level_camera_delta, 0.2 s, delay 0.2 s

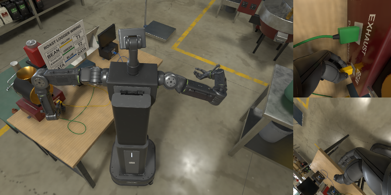R 445 1037 1105, -83 -6 56, 4 99 16, 29, tips 12 18 105, 20 60 106, 5 60 105, -8 34 55, -18 33 50. L -603 1195 858, -11 0 99, -1 -100 0, 7, tips 12 -30 105, 21 -49 106, 6 -50 105, -9 -36 47, -18 -35 43. Base. Camera 2096, 4 79 62, 100 -5 0

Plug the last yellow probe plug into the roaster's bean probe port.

R499500500500500500499t500500500m500500500r500500500l500500500 L491500506500500501493t504472487i496515494m499512494r500500500l500500500 B500500500
